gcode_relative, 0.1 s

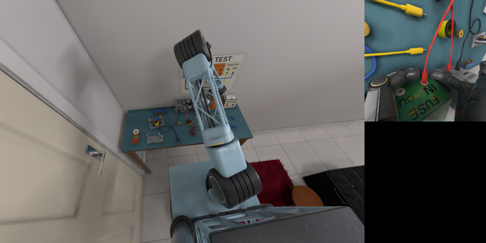R 663 -15 830, 0 54 -84, 2 84 54, 23, tips 0 -24 158, 30 125 156, 0 22 160, -30 125 157. Camera 12 195 1666, 55 -9 -83, -15 -99 0

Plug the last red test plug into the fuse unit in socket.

G91 G1 X-1.5 Y-1.9 Z3.8 A0.0 B0.0 C0.0 S22.1
